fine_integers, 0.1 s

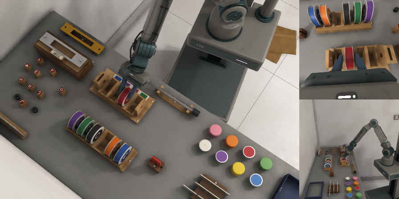R 547 -257 91, 55 -12 -83, -21 -98 1, 38. Camera 1047 51 1437, -35 -14 -93, -40 92 1
54671,-25702,9127,29242,-3092,8938,3751

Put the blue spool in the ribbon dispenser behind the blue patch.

56641,-25412,11615,29231,-3113,9066,3751
